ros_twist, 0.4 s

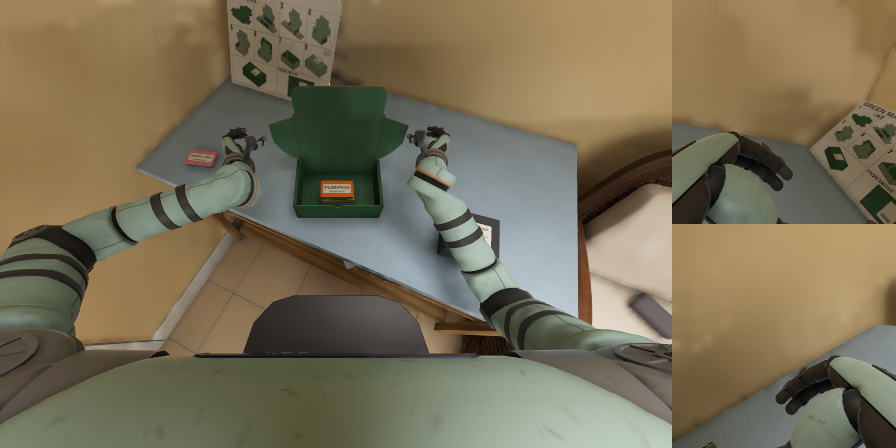R 586 -220 910, 86 33 -39, 36 -93 0, 45, tips 13 11 105, 17 68 105, 3 68 105. L 572 214 916, 84 -38 -38, -41 -91 -1, 44, tips 13 -11 104, 18 -68 105, 3 -68 106. Base. Head 0 57. Camera 128 1 1339, 42 0 -91, 0 -100 0

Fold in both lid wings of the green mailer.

right_twist: {linear: {x: 0.021, y: 0.003, z: -0.002}, angular: {x: 0.00, y: 0.00, z: -0.05}}
right_gripper: {position: 0.044}
right_thumb: {thumb_x: 0.000, thumb_y: 0.000, thumb_z: 0.000}
right_index: {index_x: 0.000, index_y: 0.000, index_z: 0.000}
right_middle: {middle_x: 0.000, middle_y: 0.000, middle_z: 0.000}
left_twist: {linear: {x: 0.051, y: -0.007, z: 0.000}, angular: {x: -0.03, y: 0.00, z: 0.14}}
left_gripper: {position: 0.044}
left_thumb: {thumb_x: 0.000, thumb_y: 0.000, thumb_z: 0.000}
left_index: {index_x: 0.000, index_y: 0.000, index_z: 0.000}
left_middle: {middle_x: 0.000, middle_y: 0.000, middle_z: 0.000}
cmd_vel: {linear: {x: 0.000, y: 0.000}, angular: {z: 0.000}}
head: {pan: 0.00, tilt: 0.00}
